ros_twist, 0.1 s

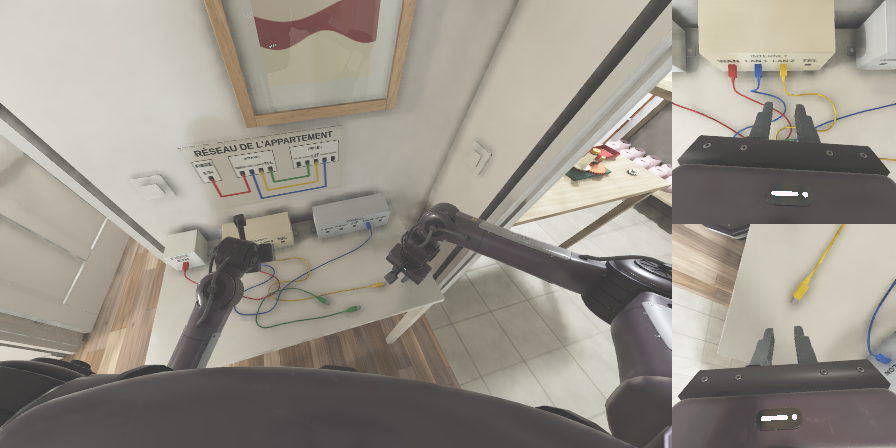R 451 -166 84, 10 2 -99, 62 78 8, 27. L 450 262 145, 49 12 -86, 25 -97 0, 30. Base. Head 5 52. Camera 130 6 738, 61 5 -79, 9 -100 0

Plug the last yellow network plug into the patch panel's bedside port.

right_twist: {linear: {x: -0.006, y: 0.056, z: -0.024}, angular: {x: 0.14, y: 0.19, z: -1.10}}
right_gripper: {position: 0.027}
left_twist: {linear: {x: 0.000, y: 0.000, z: 0.000}, angular: {x: 0.00, y: 0.00, z: 0.00}}
left_gripper: {position: 0.030}
cmd_vel: {linear: {x: 0.000, y: 0.000}, angular: {z: 0.00}}
head: {pan: 0.00, tilt: 0.00}
